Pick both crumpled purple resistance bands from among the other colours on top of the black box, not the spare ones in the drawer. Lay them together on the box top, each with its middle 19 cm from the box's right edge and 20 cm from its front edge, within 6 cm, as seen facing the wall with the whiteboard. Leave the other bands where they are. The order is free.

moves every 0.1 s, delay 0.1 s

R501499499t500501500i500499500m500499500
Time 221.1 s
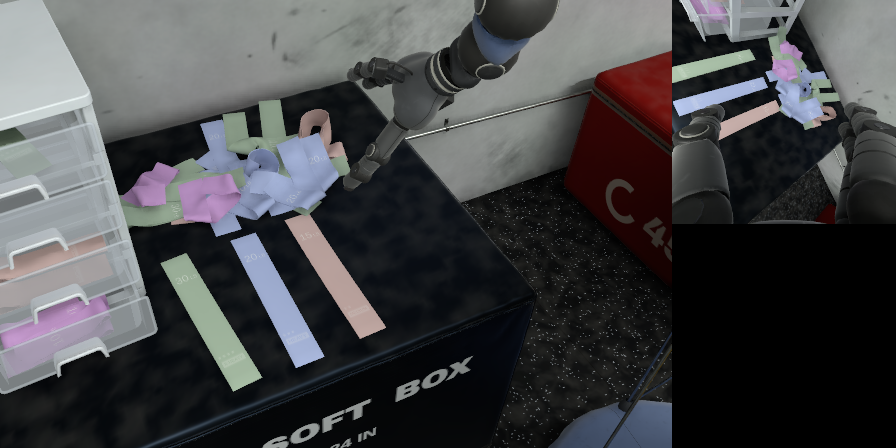C545 R511668468441573535509463592152t500408677i515590678m485590678e567545525

R494504501500500501500t500509500i500491500m500491500e500498499
R483511505499500503500t500512500i500488500m500488500e501489491
R473518508499501505500t500511499i500489499m500489499e498490488
R468522511498501506500t500508499i500490499m500490499e495509498
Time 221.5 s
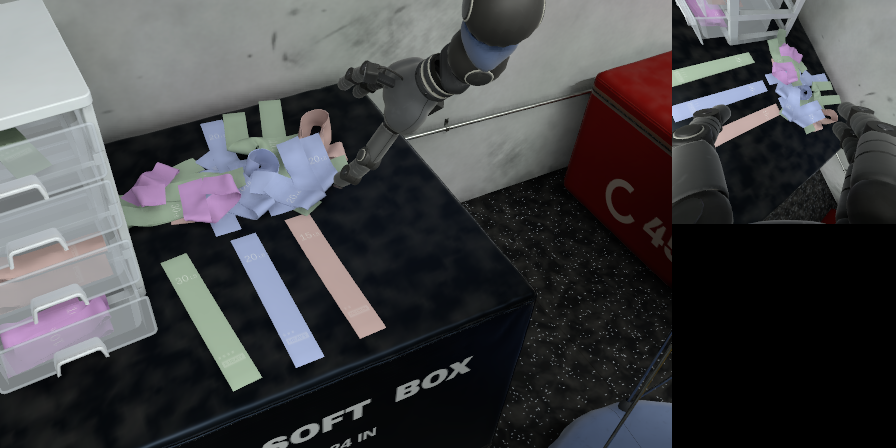C545 R506672470439571535510463593139t500418677i515580679m485580679e566542522

R465524512497500506500t500507500i500489500m500489500e495526513
R464526514497500507500t500506500i500488500m500488500e496536524
R464527514497499507500t500506500i500488500m500488500e499545532
R463528514497498506500t500507500i500488500m500488500
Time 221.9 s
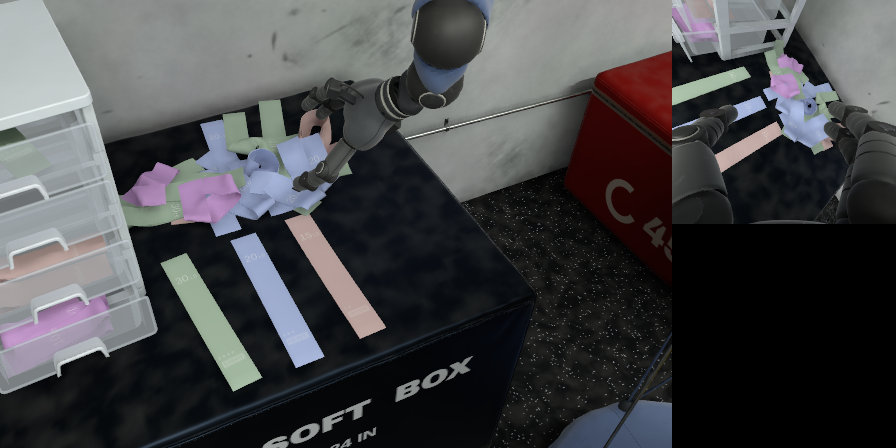C545 R490683475434567534515468593117t500427677i515566678m485566678e564550524

R461529515497497506500t500508500i500488500m500488500
R461529514496496506500t500508500i500488500m500488500
R462530514496494505500t500509500i500488500m500488500e518550545
R463531516496493504500t500509500i500495500m500495500e524560551
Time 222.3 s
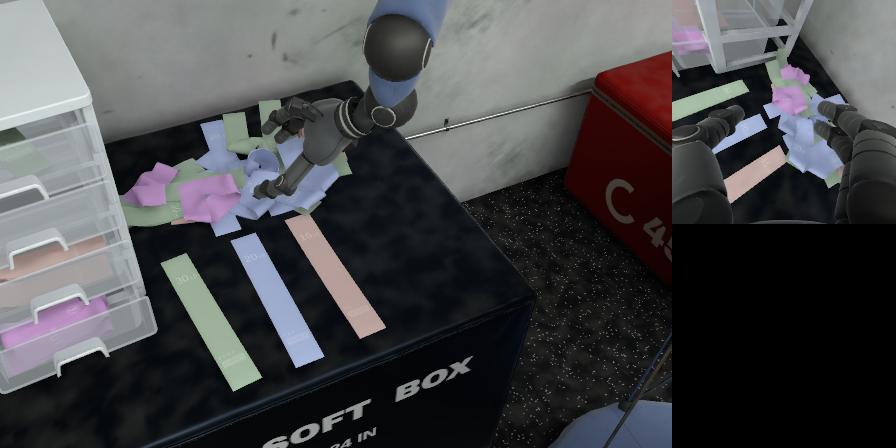C545 R473696481428563528513473595093t500436677i515552678m485552678e564566535

R464532518496491503500t500510500i500495500m500495500e527559548
R463531517496489502500t500510500e522543534
R465530516496488501500t500510500
R468528514497488500500t500502500i500497500m500497500
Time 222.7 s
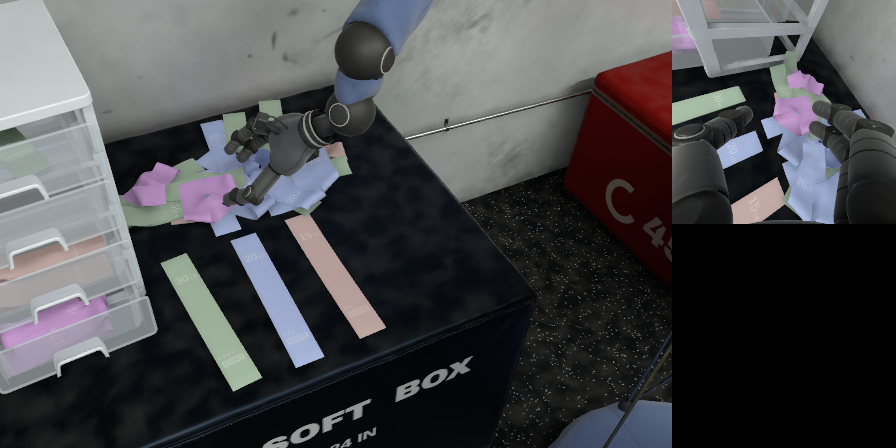C545 R457711488424563517502477597075t500448677i515546678m485546678e572588551

R473524513498488499500t500510499i500490499m500490499
R478521511498489499500t500502500i500498500m500498500
R485514508498492499500t500502500i500502500m500502500
R493506504
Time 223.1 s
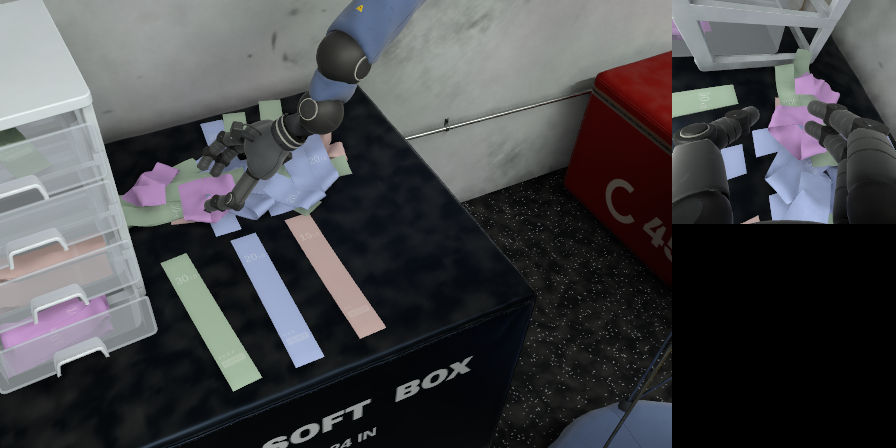C545 R445722493425565504487480597063t500455676i515541678m485541678e573594553

hold
hold
R501498499
hold
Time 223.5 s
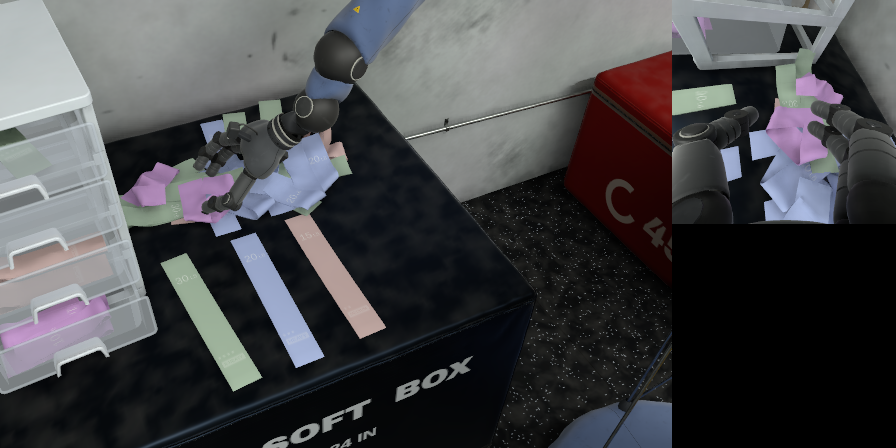C545 R444722494425566502485480597068t500454677i515545678m485545678e573595553

hold
hold
hold
R501498498
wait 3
R492508498500502499500t500505500i500495500m500495500
